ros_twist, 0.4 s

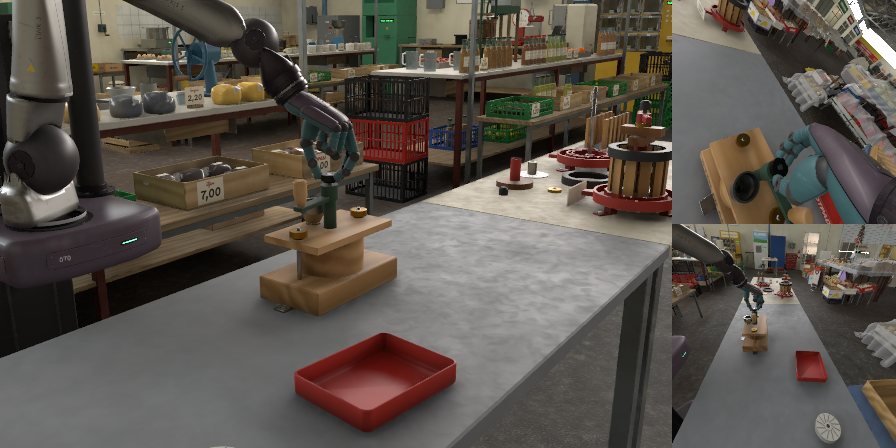R 425 302 206, 0 -1 -100, 84 55 -1, 20, tips 13 30 124, 24 66 125, 5 63 124, -10 43 56, -22 42 51. Base. Camera 1155 -554 446, -62 74 -28, 77 64 -1

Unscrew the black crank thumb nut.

twist: {linear: {x: 0.000, y: 0.001, z: 0.000}, angular: {x: 0.01, y: 0.00, z: 1.13}}
gripper: {position: 0.005}
thumb: {thumb_x: 0.000, thumb_y: 0.000, thumb_z: 0.000}
index: {index_x: 0.000, index_y: 0.000, index_z: 0.000}
middle: {middle_x: 0.000, middle_y: 0.000, middle_z: 0.000}
ring: {ring_x: 0.000, ring_y: 0.000, ring_z: 0.000}
little: {little_x: 0.000, little_y: 0.000, little_z: 0.000}
cmd_vel: {linear: {x: 0.000, y: 0.000}, angular: {z: 0.000}}
